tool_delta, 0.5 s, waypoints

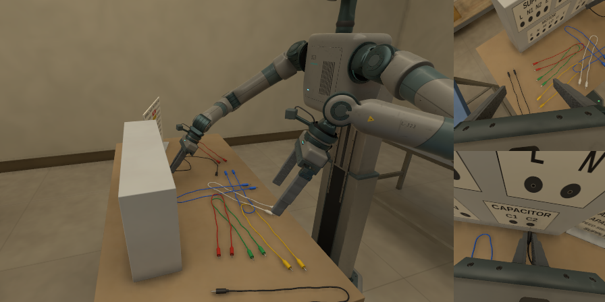R -250 569 1097, -55 82 -18, -32 -1 95, 11. L 136 370 581, -43 90 8, 18 0 98, 128. Base. Camera 646, 0 40 92, 100 -1 0

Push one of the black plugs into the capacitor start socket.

R511499508500500500489 L500500500500500500500 B500500500
